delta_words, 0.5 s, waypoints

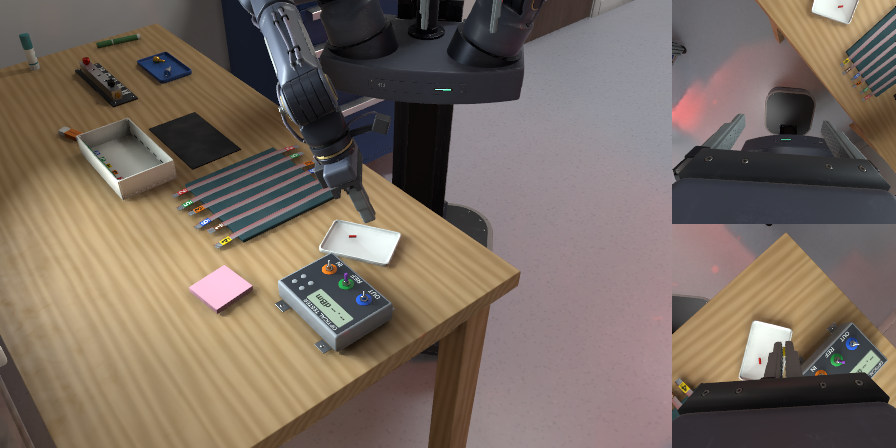R 34 698 879, 39 91 -11, -4 -11 -99, 4. L 207 486 1151, 0 100 0, -98 0 20, 110. Camera 1597, -2 63 77, 100 3 0

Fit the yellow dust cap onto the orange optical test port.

R left 20 up 20 near 25 tipnear 10 ccw 9 tipleft 34 close 4 L right 0 tipaway 0
